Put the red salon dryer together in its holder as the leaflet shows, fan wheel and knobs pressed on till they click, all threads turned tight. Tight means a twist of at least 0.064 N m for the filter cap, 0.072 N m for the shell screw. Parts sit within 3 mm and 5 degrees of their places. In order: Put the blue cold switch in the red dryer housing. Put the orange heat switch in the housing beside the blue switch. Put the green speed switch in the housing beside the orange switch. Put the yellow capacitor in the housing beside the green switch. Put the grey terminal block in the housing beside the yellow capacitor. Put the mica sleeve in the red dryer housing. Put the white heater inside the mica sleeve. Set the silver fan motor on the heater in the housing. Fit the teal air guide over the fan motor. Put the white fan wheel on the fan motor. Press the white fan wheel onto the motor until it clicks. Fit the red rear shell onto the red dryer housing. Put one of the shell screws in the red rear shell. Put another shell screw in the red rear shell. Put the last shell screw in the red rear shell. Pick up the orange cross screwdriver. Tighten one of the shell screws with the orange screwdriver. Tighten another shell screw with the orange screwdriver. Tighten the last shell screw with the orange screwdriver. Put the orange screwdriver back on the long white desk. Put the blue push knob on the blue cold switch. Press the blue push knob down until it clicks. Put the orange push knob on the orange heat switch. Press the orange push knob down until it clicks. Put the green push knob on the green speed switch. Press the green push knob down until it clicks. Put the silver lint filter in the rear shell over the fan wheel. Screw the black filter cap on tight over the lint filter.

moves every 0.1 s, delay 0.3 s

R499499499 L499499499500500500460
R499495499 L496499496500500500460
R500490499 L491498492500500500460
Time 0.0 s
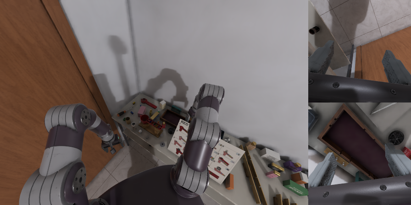C545 R577679380499600500406499466094e559572335 L432685326500600501406500466094e436564298 E480544

R500480498 L481496485500500500489
R499470497 L469494476
R496467493 L459493468
R492472487500500500460 L452492463
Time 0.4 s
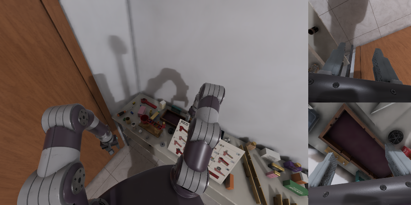C545 R577675380499600500406499466094e558569333 L428684323500600500406500466050e433563296 E480544

R488482478500500500460 L448491460500500500500
R483493469500500500464 L448491459
R482500467 L449491460
R484503470 L450491462
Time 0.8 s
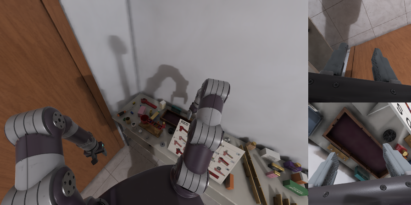C545 R574663375500600500406500466055e556560327 L408681308501600501406501466050e419559286 E480544

R488503478 L456493466
R492502486 L464494472
R496501492 L474495480
L484497487
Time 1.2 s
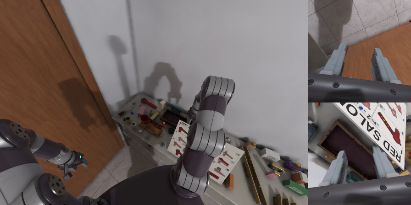C545 R568664363500600501406500466049e552554321 L387677293501600501406501466050e407557274 E480544

L492498492
hold
hold
hold
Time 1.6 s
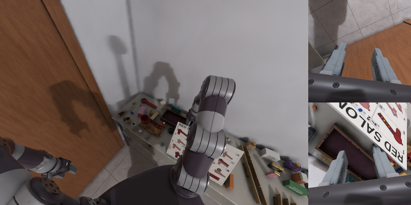C545 R567665361500600500406500466049e552554320 L379676287500600501406500466050e403557269 E480544

hold
hold
R500498498 L500499499
hold
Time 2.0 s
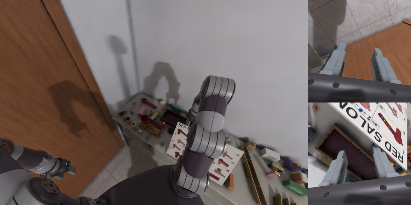C545 R567665361500600500406500466049e552554320 L379676287500600500406500466050e403557269 E480544

hold
hold
R501496499 L500496499
R501489499e500490499 L500489499e500490500
R500481498e500481500 L500482498e499482500
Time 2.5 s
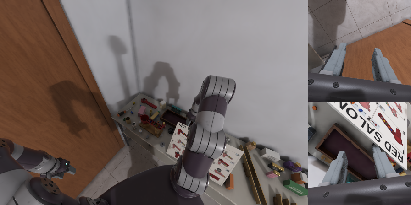C545 R567664361500600500406500466049e552553320 L378676287500600500406500466050e403557269 E480544

R500478499e500478501 L501478498e498479501
R500479499e500479501 L501479499e499479501
R500483499e500482502 L500484499e498484501
R500492499 L500492499e499492500
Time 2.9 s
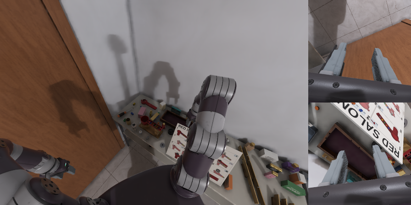C545 R567664361500600500406500466049e551553319 L378675286500600500406500466050e404556269 E480544

hold
hold
hold
hold
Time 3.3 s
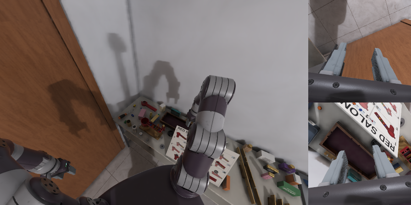C545 R567665361500600500406500466049e552554320 L378676286500600500406500466050e403557269 E480544

B500500499
B502502493
B506505483
B509508472
B512510463
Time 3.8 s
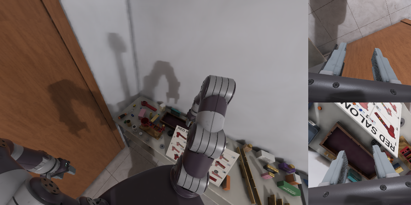C545 R567664361500600500406500466049e551553320 L378676287500600500406500466050e403557270 E480544

B515512455
B517513447
B520515439
B522517434
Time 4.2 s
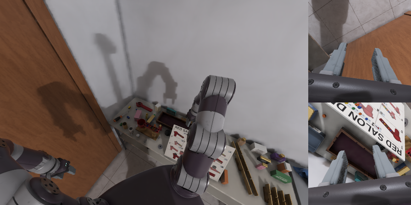C545 R567664361500600500406500466049e552553320 L378676287500600500406500466050e403557270 E480544

B524518429
B525519426
B525520423
B526519422
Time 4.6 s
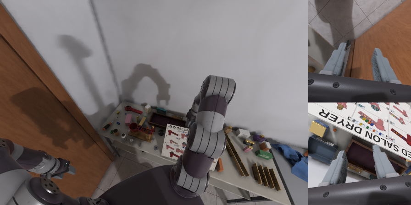C545 R567664361500600500406500466049e551553321 L378676287500600500406500466050e404557266 E480544

B526519422
B525519424
B524519426
B523518431
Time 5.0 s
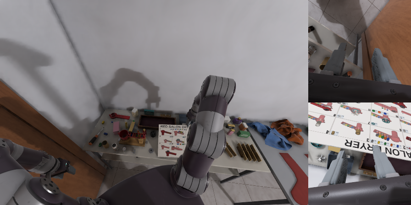C545 R567664361500600500406500466049e552553320 L379676287500600500406500466050e403557270 E480544

B522517435
B519515442
B516513450
B514511458
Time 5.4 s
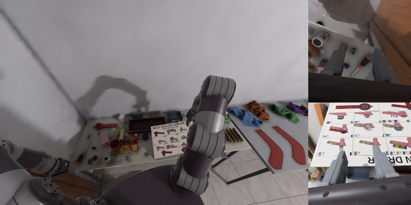C545 R567664361500600500406500466049e552553320 L379676286500600500406500466050e404557267 E480544

B511509466
B508506476
B504503486
hold
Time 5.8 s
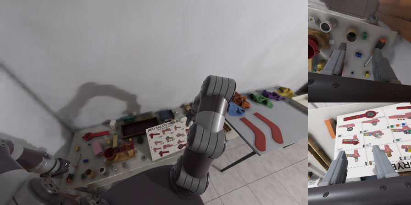C545 R567664361500600500406500466049e552553319 L379676286500600500406500466050e404557269 E480544

hold
hold
hold
hold
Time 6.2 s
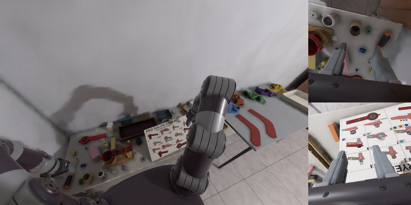C545 R567664361500600500406500466049e552553319 L379676286500600500406500466050e403557269 E480544

E504502
E523513
E550529
E571541
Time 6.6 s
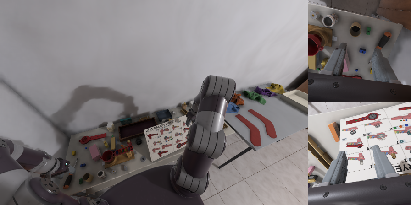C545 R567664361500600500406500467049e552553319 L379676287500600500406500467050e403557270 E480545

E572542
E552530
hold
hold
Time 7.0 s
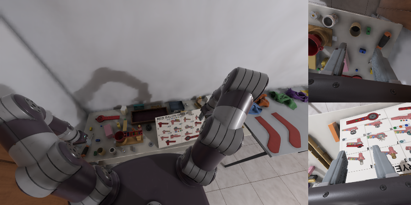C553 R597662342500600500400500491049e572551306 L396673317500600500400500491050e416554294 E494553

hold
hold
hold
hold
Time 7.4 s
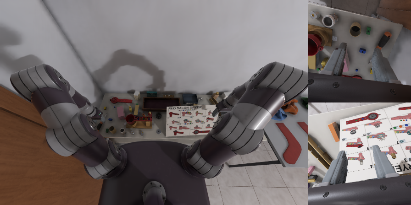C556 R608661332500600500400500501049e579550299 L405672328500600500400500501050e423553303 E500556

L499504503500500500511
L497510508500501500500
L494520517500503500500
L491530526500504500500
L489538533500504500500
L488543537501504500500
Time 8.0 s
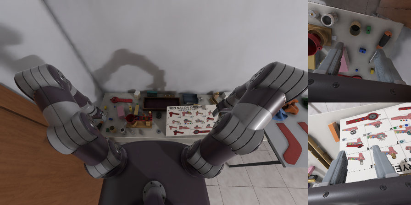C556 R608661332500600500400500501049e579550299 L404676331500600500400500502061e420558308 E500556

L489543537501505500500
L489540535501505501500
L491534529501504501500
L493527523501503500500
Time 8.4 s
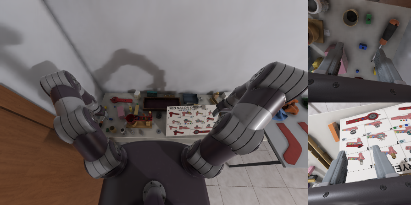C556 R608661332500600500400500501049e579550299 L400693346501600499400501509061e415577321 E500556

L495518515
L497510509501501501500
L499504504
hold
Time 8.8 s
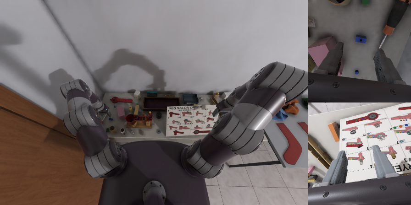C556 R608661332500600500400500501049e579550298 L396707358501600499401501514061e414592327 E500556

L500499499501500500500
hold
hold
L500505499500501500477
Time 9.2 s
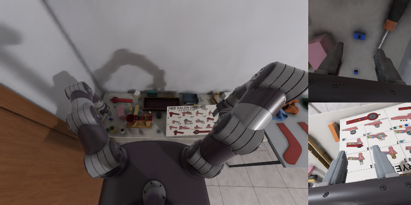C556 R608661332500600500400500501049e579550299 L395709360500600500401500515061e414594327 E500556

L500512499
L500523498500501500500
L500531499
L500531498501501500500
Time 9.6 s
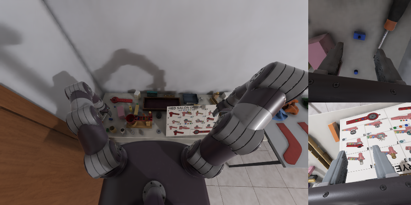C556 R608661332500600500400500501049e579550299 L395711360500600500401500516041e414596328 E500556

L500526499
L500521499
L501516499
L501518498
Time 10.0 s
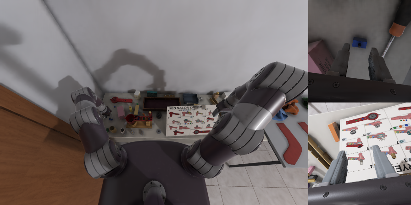C556 R608661332500600500400500501049e579550299 L395724360500600500401500517038e413609329 E500556

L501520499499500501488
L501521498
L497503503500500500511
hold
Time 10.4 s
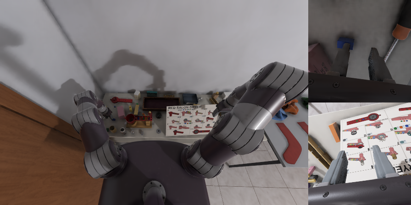C556 R607661333499600501400499501049e578550301 L395726362502600500402502517027e411611331 E500556

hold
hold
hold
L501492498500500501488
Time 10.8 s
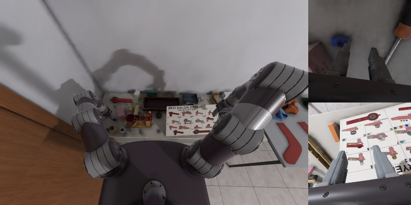C557 R608661332500600500400500501049e580550298 L396727360504600499402504517038e413611328 E500556

L500487499
L499477500
L499468500500500501500
L502464498
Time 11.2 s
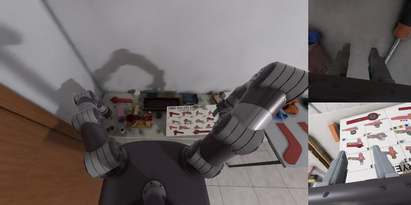C556 R608661332500600500400500501049e579550299 L395725361502600500402502517026e412608329 E500556

L507465497499499501535
L516475496
L525488494500498500500
L533497492501497500500
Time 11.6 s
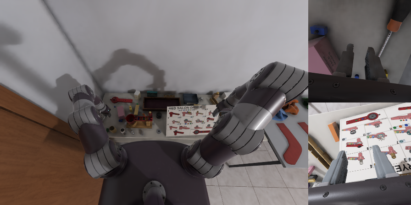C556 R608661332500600500400500501049e579550299 L396712360501600500401501517026e415594328 E500556

L538501491500497501500
L535501492500497501500
L528501493501497500500
L519501494
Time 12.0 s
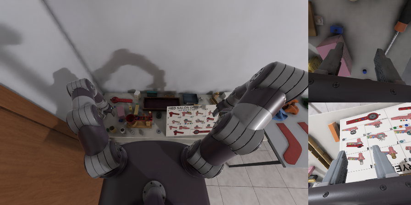C556 R608661332500600500400500501049e579550299 L411707357499600500401499513061e423588329 E500556

L511501496
hold
hold
L500499500500499500500
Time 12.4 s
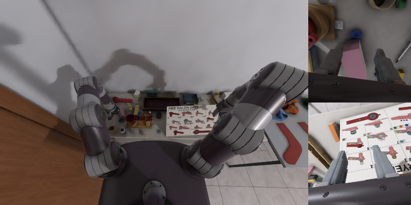C556 R608661332500600500400500501049e579550299 L419708355499600501401499511061e428587330 E500556

hold
hold
L500505498500500500477
L501513498
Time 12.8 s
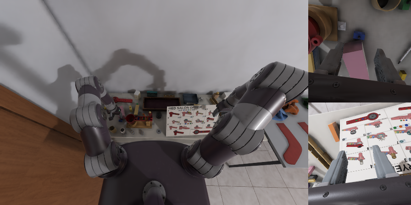C556 R608661332500600500400500501049e579550299 L420708355499600501400499510061e429587330 E500556

L501523498
L500531499
L500531498
L500527498
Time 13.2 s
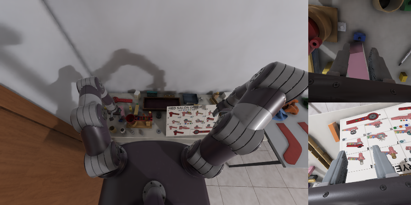C556 R608661332500600500400500501049e579550299 L420712355499600501400499510038e428592332 E500556

L500521499
L500516499
L500511499
L499507499
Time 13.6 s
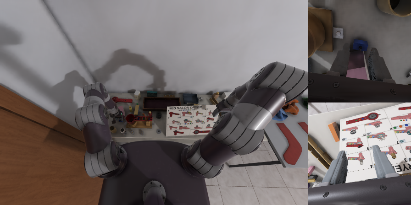C556 R608661332500600500400500501049e579550298 L421725354499600500400499510038e428604333 E500556

L500503499
hold
hold
L499499499500500500488
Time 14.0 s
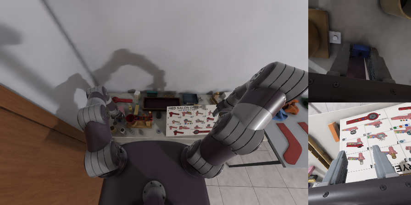C556 R608661332500600500400500501049e579550299 L420730354499600500400499510038e428607334 E500556

hold
hold
hold
hold
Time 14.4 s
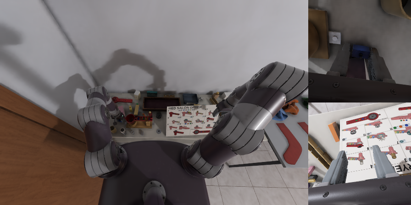C556 R608661332500600500400500501049e579550299 L420730355499600501400499510031e427607334 E500556

hold
L500493499
L500484499
L500469500
L500456500
L500446499
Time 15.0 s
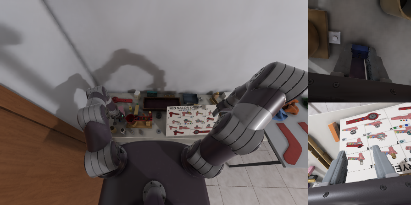C556 R608661332500600500400500501049e579550299 L420728355499600501400499510031e428604333 E500556

L501443499
L505450498499503500500
L512461497499506500500
L526477496500512499500
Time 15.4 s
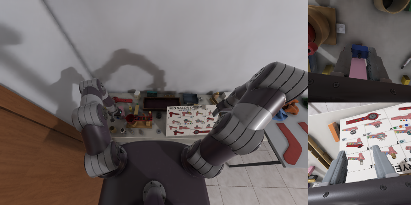C556 R608661332500600500400500501049e579550299 L420708355498600501400498510031e429584329 E500556

L541490494500519499500
L553499491499525500500
L561503490500528499500
L565504489500530499500
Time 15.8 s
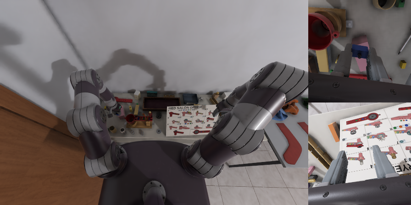C556 R608661332500600500400500501049e579550299 L429694353499600502403498524031e438573326 E500556

L565504488500531499500
L565504488500531499500
L564505488499530499500
L565505488499530499500
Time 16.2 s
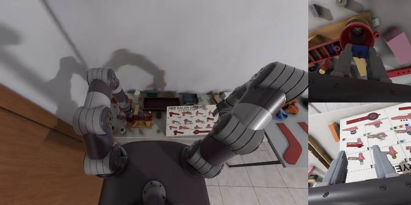C556 R607661332500600500400500501049e579550299 L459695349499600502425498567031e457572326 E500556

L565505488500530498500
L561504489500529498500
L555504490500526499500
L546503492500522499500
